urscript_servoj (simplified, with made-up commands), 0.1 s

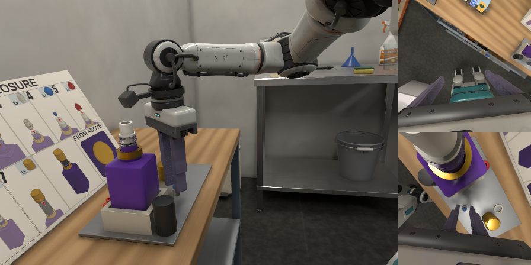R joints -52 52 52 121 -112 96 -9, 214 -516 37, 0 0 -100, 14 -99 0, 31. L joints 123 15 -77 100 -54 103 -87, 305 13 383, 0 0 -100, 0 -100 0, 128. Torso joints 388. Base. Camera 407 30 326, -40 -86 -30, -90 44 -6
right: servoj([-0.9152, 0.9027, 0.9092, 2.1136, -1.9613, 1.6720, -0.1545])
right: rq_move(193)
left: servoj([2.1504, 0.2644, -1.3520, 1.7423, -0.9388, 1.7974, -1.5234])
left: rq_move(0)
set_torso([0.388])
set_base([0.000, 0.000, 0.0000])

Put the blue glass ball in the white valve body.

right: rq_move(233)
set_base([0.000, 0.000, -0.0003])
